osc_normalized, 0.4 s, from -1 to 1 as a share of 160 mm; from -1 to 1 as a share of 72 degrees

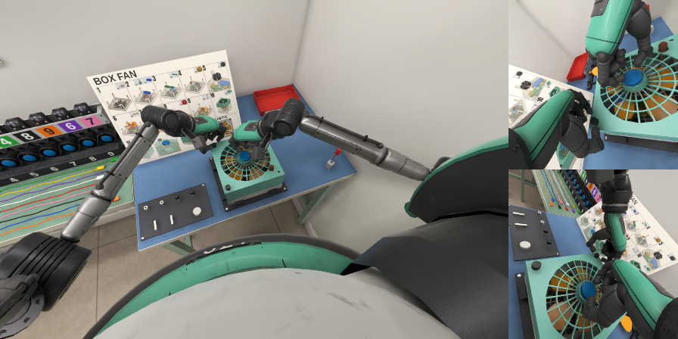R 413 -86 924, 0 0 -100, 71 71 0, 13, tips 18 27 106, 17 66 108, 6 44 74, -10 40 66, -21 39 60. L 489 6 903, 0 -1 -100, -58 82 -1, 15, tips 17 -25 106, 18 -68 108, 7 -44 74, -10 -40 66, -22 -39 59. Base. Head -15 59. Camera 73 -18 1423, 49 -13 -86, -26 -97 0

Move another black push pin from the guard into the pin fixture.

[0.002, 0.003, -0.009, 0.000, 0.000, 0.000, 0.75, 0.003, 0.009, 0.000, 0.000, 0.000, 0.000, 0.000, 0.000, 0.000, 0.000, 0.000, 0.000, 0.000, 0.000, 0.000, -0.002, 0.003, -0.013, 0.000, 0.000, 0.000, 0.71, 0.000, -0.016, 0.000, 0.000, 0.016, 0.000, 0.000, 0.000, 0.000, 0.000, 0.000, 0.000, 0.000, 0.000, 0.000, 0.000, 0.000, 0.000, 0.000, 0.000]
